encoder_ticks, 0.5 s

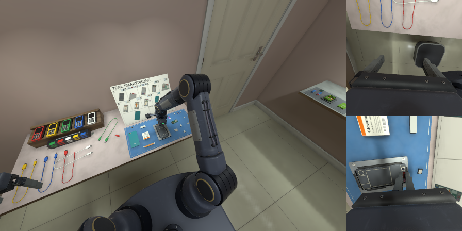R joints -8 52 -7 91 -22 27 -70, 559 -145 26, 20 9 -98, 98 1 20, 7. L joints 31 4 -5 101 -17 63 -30, 324 470 225, 0 0 -100, 0 -100 0, 110. Torso joints 528. Base. Head -24 50. Camera 43 -30 736, 59 -26 -77, -40 -92 0
1961,2644,1969,3086,1797,2360,1248,7,2405,2096,1988,3201,1849,2769,1704,110,528,0,0,2048,1778,2615

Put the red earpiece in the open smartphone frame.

1944,2644,1949,3095,1787,2351,1262,4,2405,2097,1988,3200,1849,2769,1704,110,528,0,0,2048,1778,2615
